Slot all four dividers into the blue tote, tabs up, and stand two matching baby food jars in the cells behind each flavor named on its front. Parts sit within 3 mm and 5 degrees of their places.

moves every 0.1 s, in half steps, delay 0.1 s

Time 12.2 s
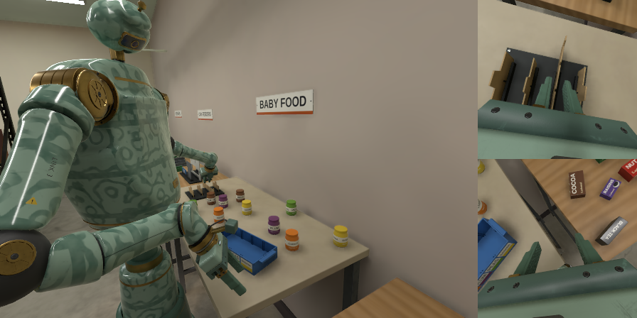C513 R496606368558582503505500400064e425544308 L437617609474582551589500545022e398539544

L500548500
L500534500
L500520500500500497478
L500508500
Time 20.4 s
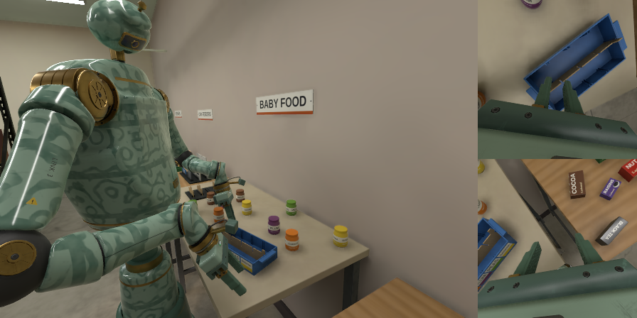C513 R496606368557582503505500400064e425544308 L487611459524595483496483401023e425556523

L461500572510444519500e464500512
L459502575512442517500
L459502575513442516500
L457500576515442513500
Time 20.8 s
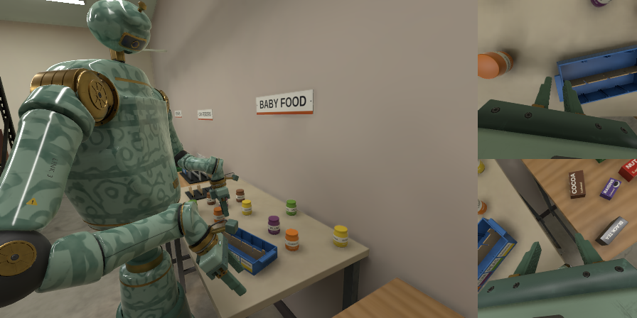C513 R496606368557582503505500400064e425544308 L478610474515599497538492408023e418556526

L456500581517444511500
L454500584518444510500
L452500585518442507500e458484519
L451500590520444504500e456482518
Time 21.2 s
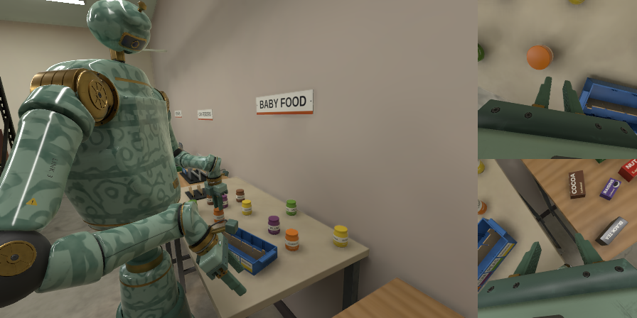C513 R496606368557582503505500400064e425544308 L468610491504599513574506433023e411553531

L447500594522444502500e457476524
L446500599523446501500e459470528
L445498600523448501500e459464531
L444498602523450498500e460460529
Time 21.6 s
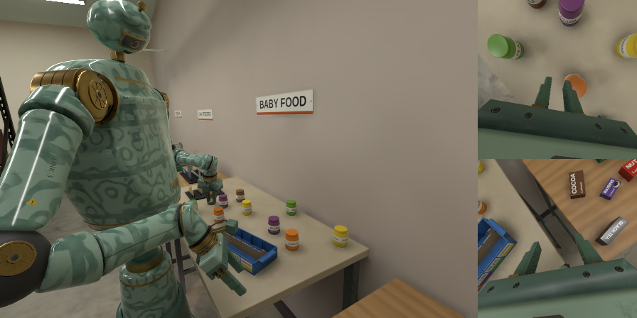C513 R496606368557582503505500400064e425544308 L457610511494596527594514470023e401547536

L445498600523456498500e460458529
L445498600524460496500
L445498600522464495500
L446498599518468494500
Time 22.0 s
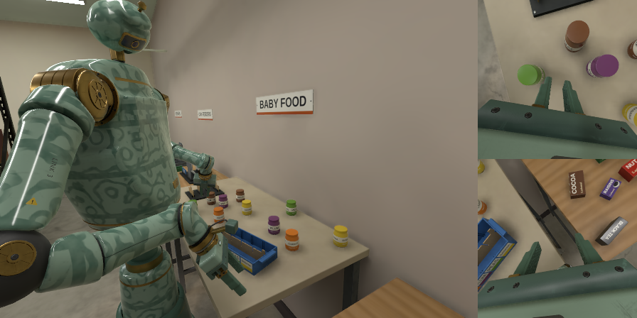C513 R496606368558582503505500400064e425544308 L445610534484591538599514507023e392537543

L446498599517470496500e468450523
L448496597517474496500e470456514
L446496599515478494500e473454514
L448498597514482496500e475458511
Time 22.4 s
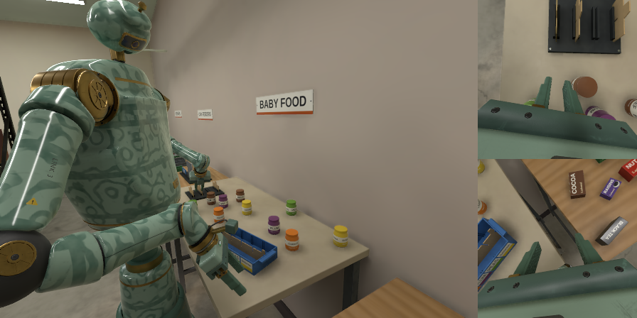C513 R496606368558582503505500400064e425544308 L433610556478586545595507531023e385526548

L448498597511486496500e476464506
L449498596508488496500e476474501
L450502591507490498500e466498485
L451504587506494499500e459520468
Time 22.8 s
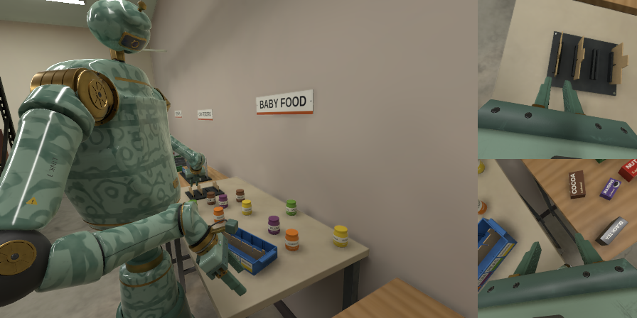C513 R496606368557582503505500400064e425544308 L422609577475583549590501543023e379517550

L460508570e470530467
L472512547e484528476
L488510521e493518486
L499504504
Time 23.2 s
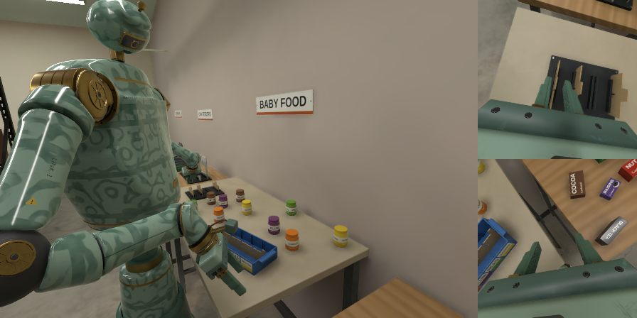C513 R496606368558582503505500400064e425544308 L413611593474582550589500546023e373522544

L501500498501500498500
hold
hold
hold
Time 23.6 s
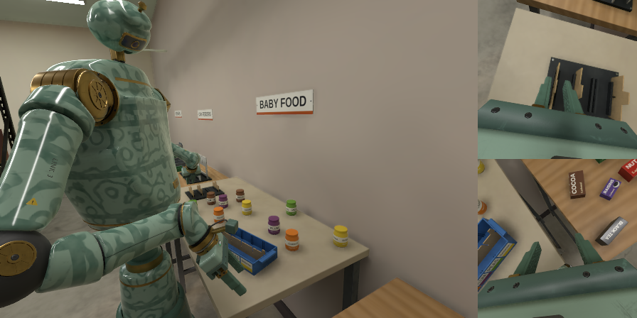C513 R496606368558582503505500400064e425544308 L413612594475582551589499546023e373523543

hold
L501500498
L501502498
hold
hold
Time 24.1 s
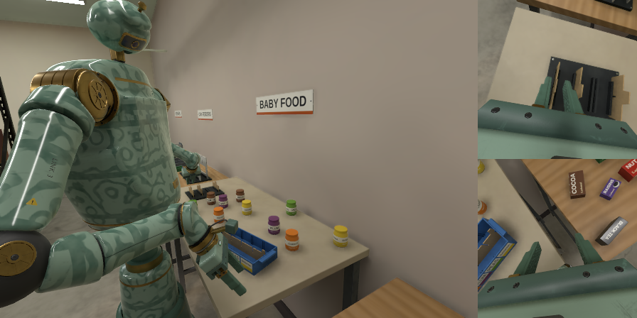C513 R496606368558582503505500400064e425544308 L413612593475582551589499546023e373523543

hold
L499512502
L500526503
L500530503
L500526500
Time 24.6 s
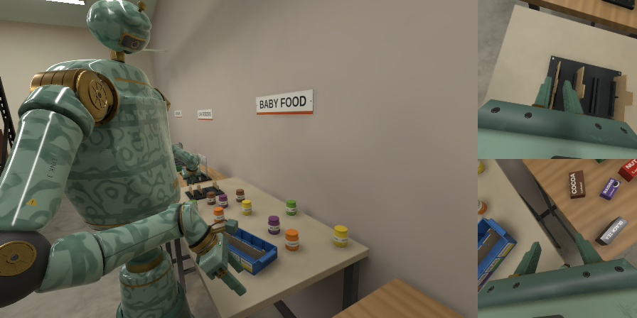C513 R496606368558582503505500400064e425544308 L413615594474582551589499546023e374525543

L500516500
L500508500
L500504500
hold
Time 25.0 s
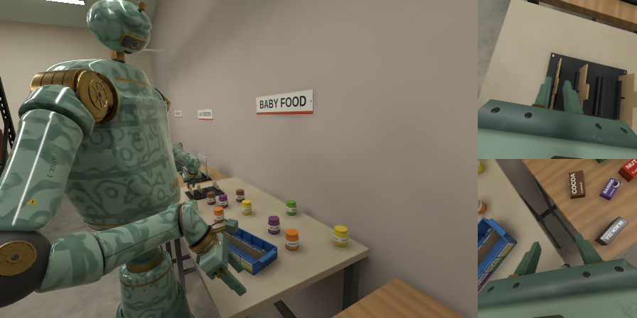C513 R496606368558582503505500400064e425544308 L413619594475582551589499546023e376528543

hold
L500498500500498500478
hold
hold
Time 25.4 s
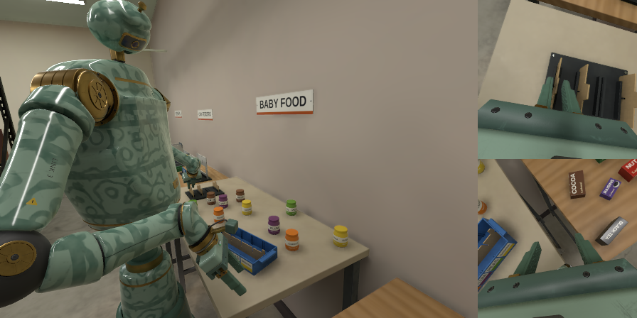C513 R496606368558582503505500400064e425544308 L413619594474582551589499546003e376528543

hold
L498496499
L498474499
L502448494
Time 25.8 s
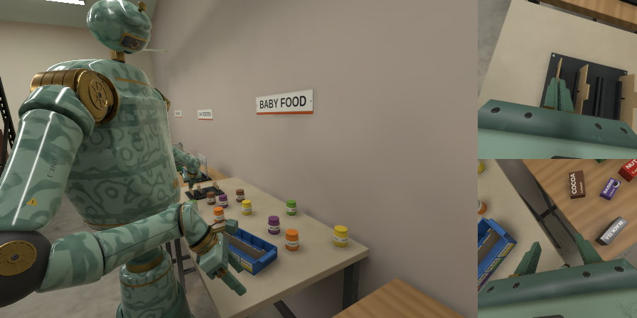C513 R496606368557582503505500400064e425544308 L413618594474582551589499546002e376528543

L516436472499502502500e472482493
L529432449e465518463
L538444430502502501500e474542453
L545464418502504501500e493540465
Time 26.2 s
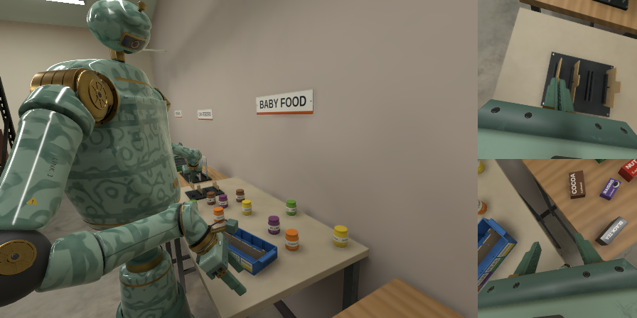C513 R496606368558582503505500400064e425544308 L417604586475582551589500545002e370525540

L551480410500504500500
L553490409500506500500
L553496406500508500500
L553498406500508500500
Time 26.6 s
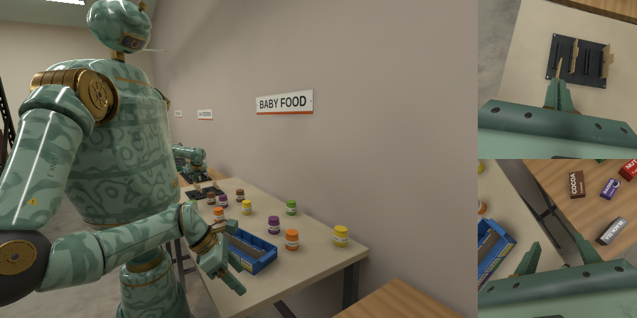C513 R496606368557582503505500400064e425544308 L428600566477582553591500541002e370534533

L553500406500510500500
L553500406498512499500
L553500409498512499500
L553502409500514500500
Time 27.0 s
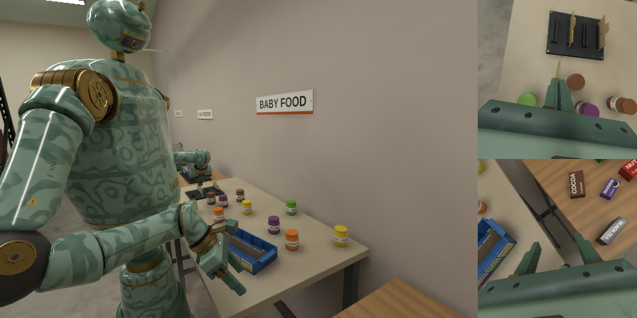C513 R496606368557582503505500400064e425544308 L440600546481582554594499534002e377546525

L551502407500516500500
L551500407500516500500
L553500409500516500500
L553500409498518499500
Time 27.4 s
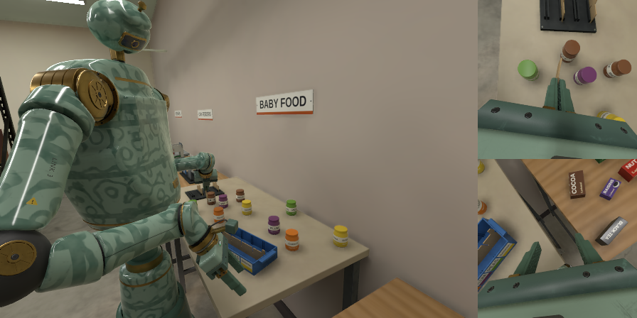C513 R496606368557582503505500400064e425544308 L452600525488582556598500522002e386558511

L551500407498520499500
L550502409500522500500e541524438
L553502409500522500500e538520430
L554500407498524499500e538514430
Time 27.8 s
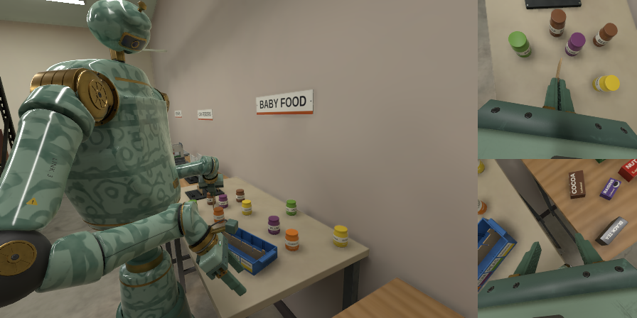C513 R496606368557582503505500400064e425544308 L463600505496582558600500507002e396565497

L554500407498526499500
L554500407500526500500
L553500409500526500500
L554500407497528500500
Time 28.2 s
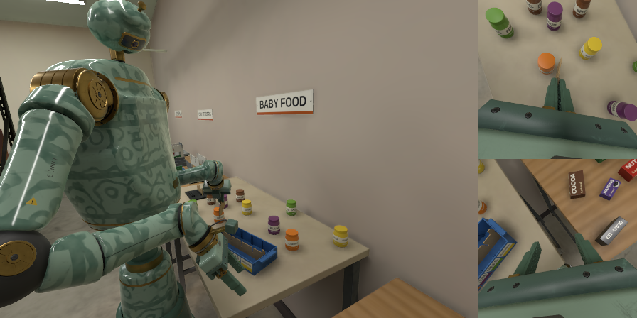C513 R496606368558582503505500400064e425544308 L476600484507581558599500488002e405567484

L553500406497530500500
L553502406498532499500
L553502409498532499500e562494484
L554502407497534500500e570490488
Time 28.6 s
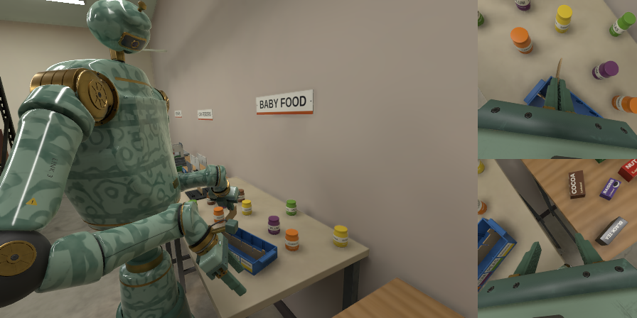C513 R496606368558582503505500400064e425544308 L488600463521581554594500465002e417567477

L554502407497536500500e574486486
L553504406497536500500e572480482
L551508407497536500500e571476481
L546512416497534500500e567474483
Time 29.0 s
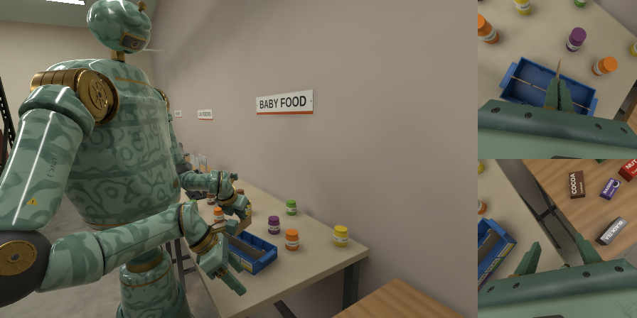C513 R496606368558582503505500400064e425544308 L500600442534581547581500441002e433564473

L533522439499526502500
L519528464499518502500
L507520485
L501508498497502500500
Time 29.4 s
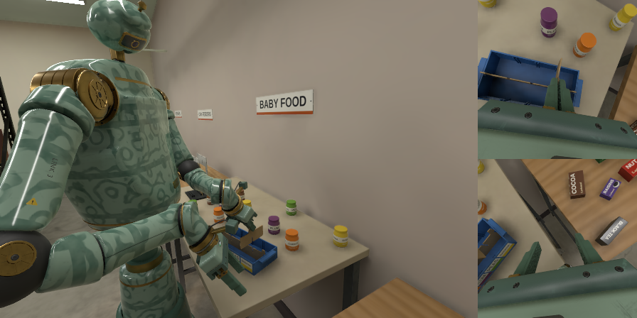C513 R496606368557582503505500400064e425544308 L507605430542581541569500428002e444559469

hold
hold
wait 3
L497498500
hold
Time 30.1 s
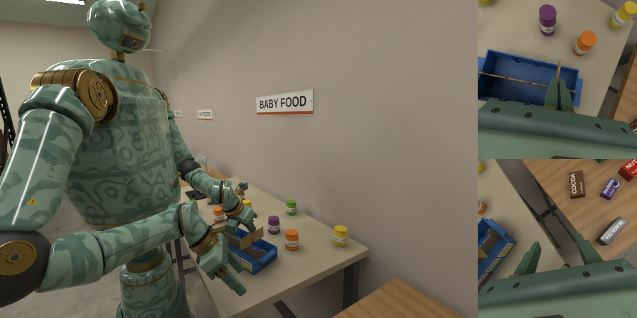C513 R496606368557582503505500400064e425544308 L507605430542582540569500428002e445559470

L499500502
hold
hold
L500510500
L502522501
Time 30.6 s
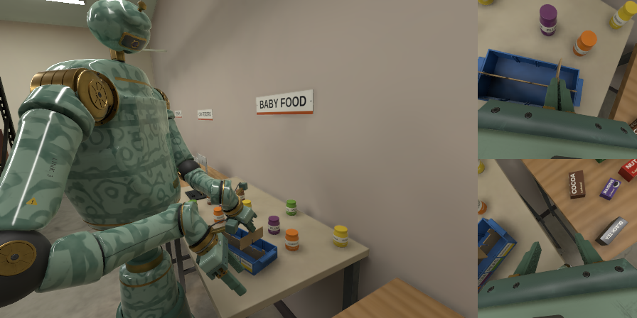C513 R496606368557582503505500400064e425544308 L506605430542582540569500428002e445559470

L500524503
L499524502
L499526502
L500528500
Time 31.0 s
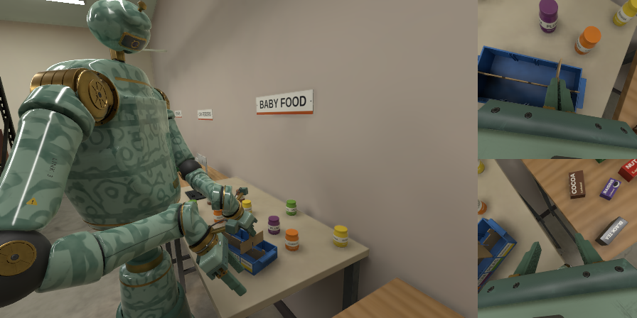C513 R496606368557582503505500400064e425544308 L506610430542582540569500428002e446559470

L500532500
L500534500
L500532500
L499530502
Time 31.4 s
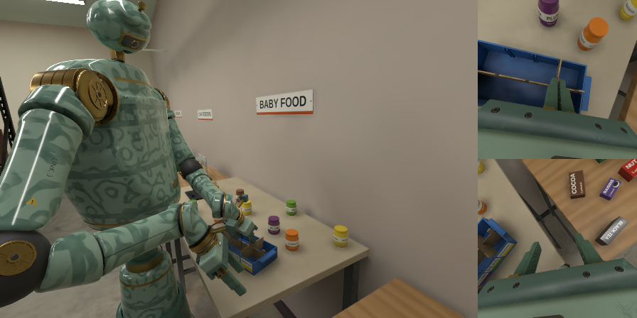C513 R496606368557582503505500400064e425544308 L507617430542582540569500428002e447558469

L499518502
hold
hold
hold
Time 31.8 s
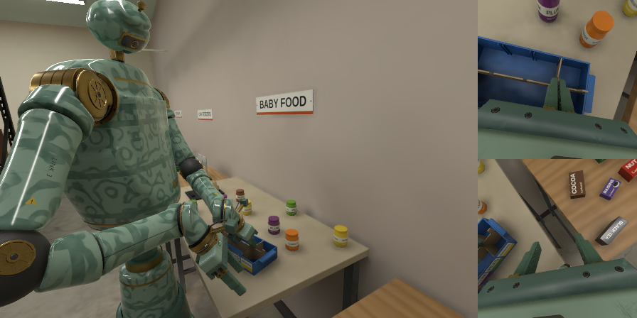C513 R496606368558582503505500400064e425544308 L507620430542581540569499428002e447557468

L499508502499502502514
hold
hold
hold
L499484502498498499500
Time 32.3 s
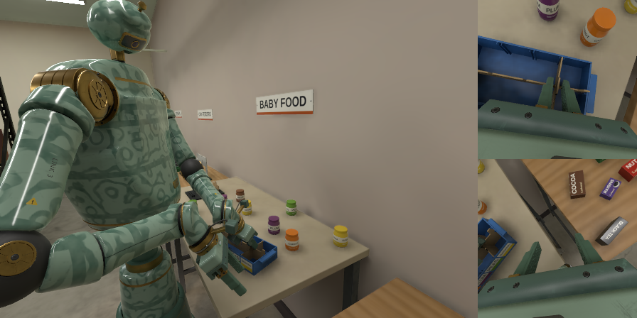C513 R496606368557582503505500400064e425544308 L507621430542582539569500427016e447558469

L497460503
L488450521499488502500
L472460555495474503500
L459476583492466504506e451528550
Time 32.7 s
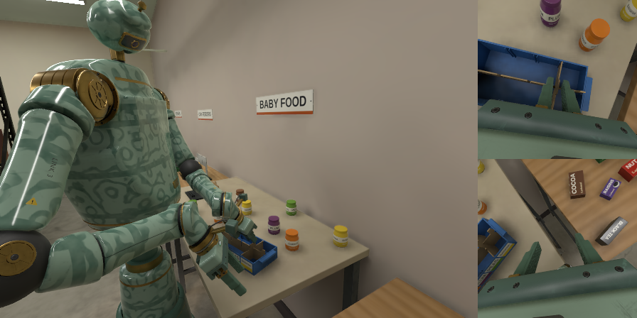C513 R496606368557582503505500400064e425544308 L505614432540582540572499430016e445559471

L455486598493462505500
L452494601496462505500
L451498602497462503500
L449498605497462503500
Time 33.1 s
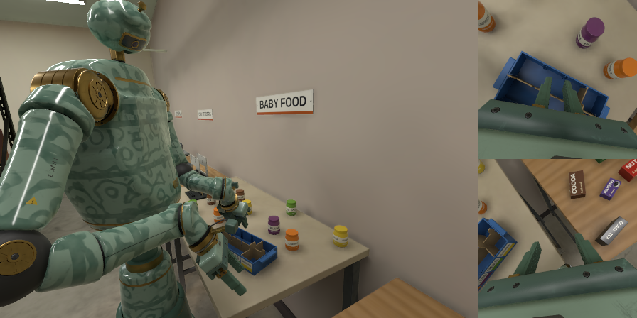C513 R496606368557582503505500400064e425544308 L496611452526586543587498452022e432565481

L448498603499464504500
L448500603500466503500
L450500604502466501500e447502539
L450500604503468503500e451498540
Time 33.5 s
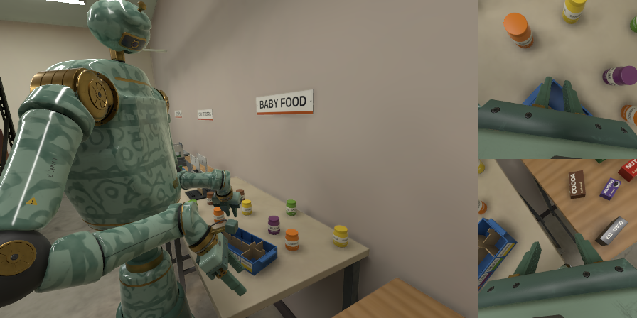C513 R496606368558582503505500400064e425544308 L485611474512588546597498477022e418567490

L451500602503470503500e454496537
L451500602503472503500e454492537
L452498601503472503500e457490539
L451498600504474501500
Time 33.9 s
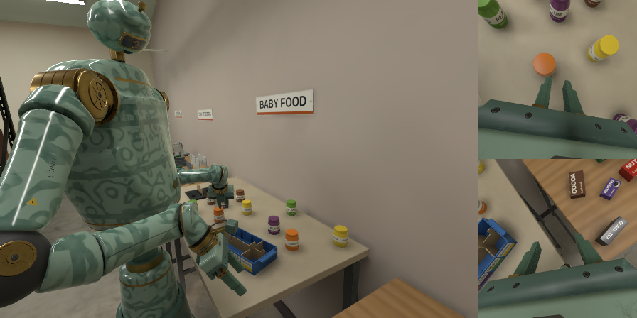C513 R496606368557582503505500400064e425544308 L474611497500587549600500500022e407566499

L451500600504476501500
L452500601504478501500
L454498599504480501500
L452498601504480501500
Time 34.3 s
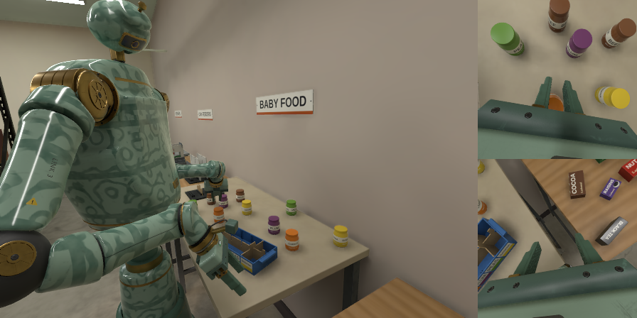C513 R496606368558582503505500400064e425544308 L463611519490586550598500518022e398562509

L454498599503482503500
L452498601504484501500
L452498601504486501500e471456559
L454498599504488501500e475454558
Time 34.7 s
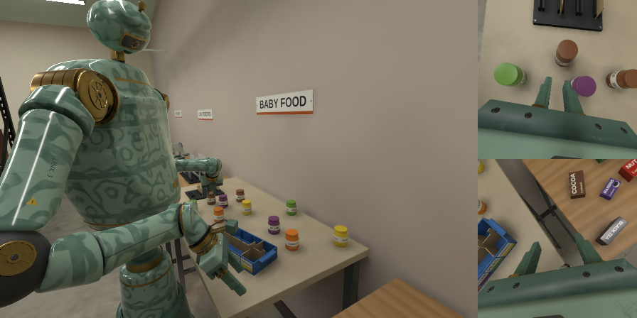C513 R496606368557582503505500400064e425544308 L453611541483585550595500532022e390555521

L454498599504488501500e478454552
L455498598504490501500e480454546
L455498598503492500500e481454541
L454498599503492500500
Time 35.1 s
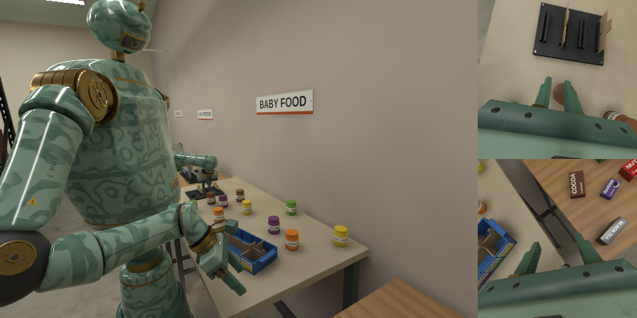C513 R496606368558582503505500400064e425544308 L442611563477583551592500540022e385545532

L455498598502494501500
L456500599502496501500
L456500596503496500500
L462502583
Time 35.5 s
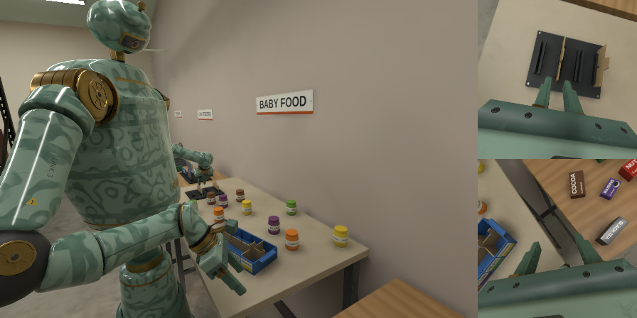C513 R496606368558582503505500400064e425544308 L432611586475583550589500545022e382535540

L470504564
L482506537
L493502515
hold
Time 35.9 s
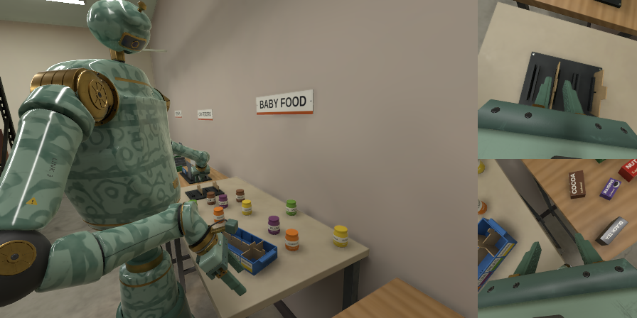C513 R496606368558582503505500400064e425544308 L426612600474582551589499546022e383531544

hold
hold
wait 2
L501502498
hold
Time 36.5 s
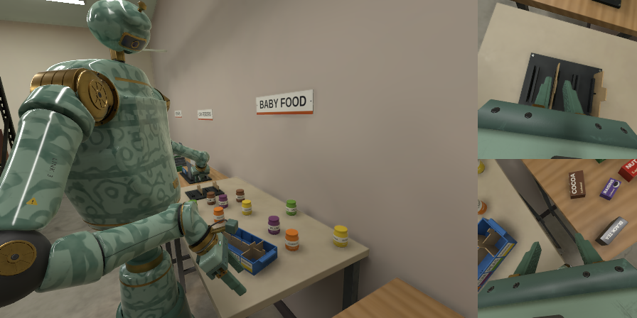C513 R496606368558582503505500400064e425544308 L426612600474582551589499546022e383531544

hold
hold
L500514500497500500500
L499530502
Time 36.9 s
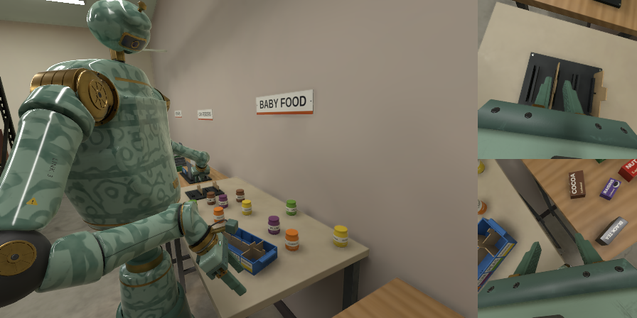C513 R496606368558582503505500400064e425544308 L426612600474582551589500546022e383531544

L499532502
L500528500498500499500
L498518499
L498510499
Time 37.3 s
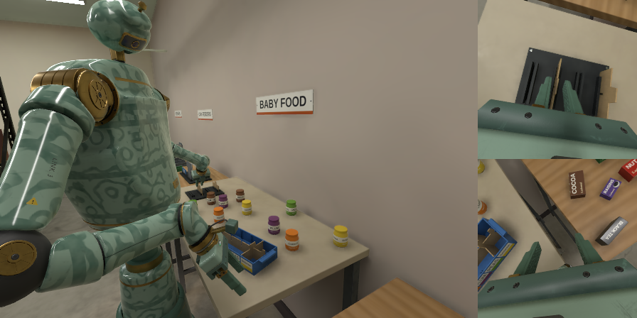C513 R496606368557582503505500400064e425544308 L426619600474583549589500546022e386534543

L500504500
hold
hold
L500498500500500500478
hold
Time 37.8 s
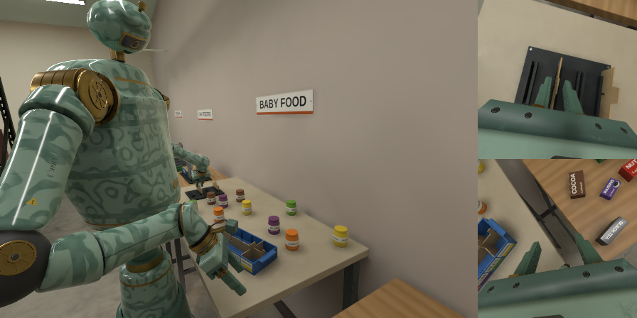C513 R496606368557582503505500400064e425544308 L426620600475583549589500546022e387535543

hold
L500500500
L500496500
L500474500
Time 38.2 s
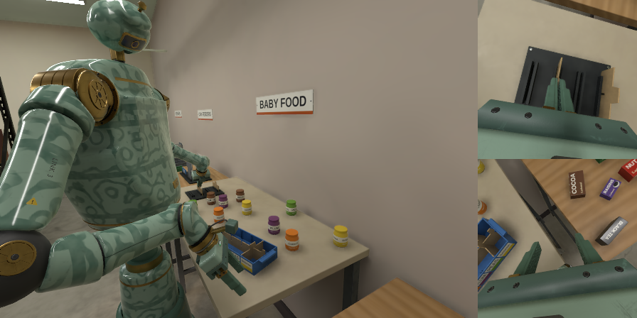C513 R496606368558582503505500400064e425544308 L426620601475583549589500546002e387535543

L502448494
L509432474
L520428451e471484497
L529442431499502502500e481500489
